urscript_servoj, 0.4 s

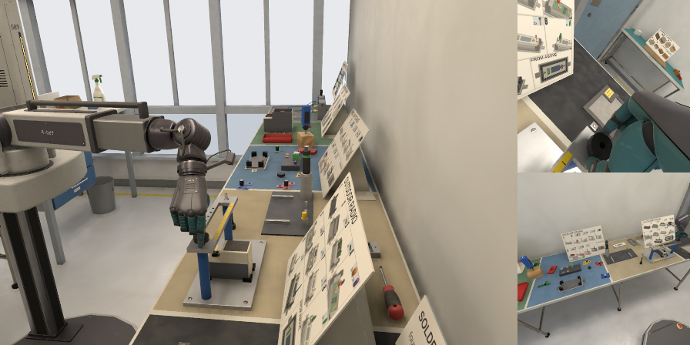R joints 16 91 137 -33 -76 68, 676 -273 171, 0 1 -100, 16 -99 -1, 10, tips 14 24 122, 16 66 123, 7 32 70, -8 29 64, -17 31 56. Torso joints 678. Base. Camera 913 -994 587, -14 93 -34, 99 13 -3
servoj([0.2781, 1.5937, 0.137, -0.5806, -1.3312, 1.1936])
rq_move(229)
set_thumb([0.014, 0.024, 0.122])
set_index([0.016, 0.066, 0.123])
set_middle([0.007, 0.032, 0.070])
set_ring([-0.008, 0.029, 0.064])
set_little([-0.017, 0.031, 0.056])
set_torso([0.678])
set_base([0.000, 0.000, 0.0000])

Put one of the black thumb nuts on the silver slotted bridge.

servoj([0.2576, 1.5881, 0.231, -0.5930, -1.8589, 1.9381])
rq_move(255)
set_thumb([0.018, 0.037, 0.118])
set_index([0.017, 0.052, 0.120])
set_middle([0.007, 0.033, 0.070])
set_ring([-0.008, 0.029, 0.062])
set_little([-0.016, 0.031, 0.057])
